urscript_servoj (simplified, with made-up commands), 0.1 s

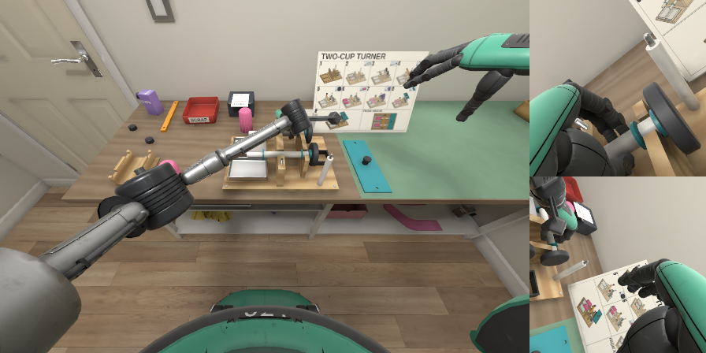R joints 20 59 22 119 81 -81 -27, 469 -348 313, 41 -6 -91, 68 69 26, 96, tips 15 -12 123, 21 106 124, 4 106 125, -13 107 122, -28 104 102. L joints 64 -1 -64 68 6 -71 62, 638 -93 98, 26 -2 -97, -97 1 -26, 15, tips 15 -32 124, 23 -62 125, 6 -62 125, -10 -43 56, -22 -42 51. Torso joints 267. Base. Head 0 46. Camera 123 0 495, 62 0 -78, 0 -100 0
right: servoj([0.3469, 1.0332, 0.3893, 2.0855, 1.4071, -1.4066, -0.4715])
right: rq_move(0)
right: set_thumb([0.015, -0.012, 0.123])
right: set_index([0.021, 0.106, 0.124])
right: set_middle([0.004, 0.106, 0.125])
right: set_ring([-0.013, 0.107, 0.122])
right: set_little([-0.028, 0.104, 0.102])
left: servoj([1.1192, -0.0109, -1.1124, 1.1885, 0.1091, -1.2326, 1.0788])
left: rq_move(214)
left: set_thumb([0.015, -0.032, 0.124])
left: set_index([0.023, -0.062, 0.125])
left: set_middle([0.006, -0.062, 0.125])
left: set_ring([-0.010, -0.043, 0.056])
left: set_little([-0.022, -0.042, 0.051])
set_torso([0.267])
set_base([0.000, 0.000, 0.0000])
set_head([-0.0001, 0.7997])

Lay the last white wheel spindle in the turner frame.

right: servoj([0.3478, 1.0337, 0.3881, 2.0849, 1.4072, -1.4063, -0.4713])
left: servoj([1.1185, -0.0109, -1.1127, 1.1862, 0.1089, -1.2304, 1.0792])
left: set_thumb([0.015, -0.031, 0.124])
left: set_index([0.023, -0.063, 0.125])
left: set_middle([0.007, -0.063, 0.125])
left: set_little([-0.021, -0.041, 0.051])
set_base([0.000, 0.000, -0.0001])
